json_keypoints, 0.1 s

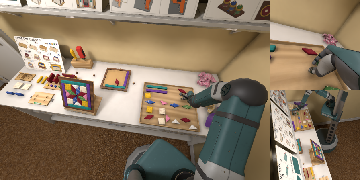R 575 248 21, -1 30 -95, 100 1 -1, 5, tips 15 32 124, 15 61 125, 6 43 74. Base. Head 46 58. Camera -12 223 821, 37 38 -85, 72 -69 0
{"arm": {"points": [576.3, 211.4, 134.9, 562.8, 247.8, 20.7, 587.7, 248.1, 20.5], "thumb": [15.4, 32.2, 124.4], "index": [15.4, 60.9, 125.5], "middle": [6.5, 43.4, 74.1]}, "base": [0.0, 0.0, 0.000], "head": [0.804, 1.011]}

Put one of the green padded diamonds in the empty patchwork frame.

{"arm": {"points": [594.4, 206.4, 134.6, 582.2, 243.7, 20.5, 607.1, 243.5, 20.5], "thumb": [15.2, 33.0, 124.4], "index": [15.5, 61.7, 125.5], "middle": [6.4, 43.4, 74.5]}, "base": [0.1, 0.0, 0.000]}
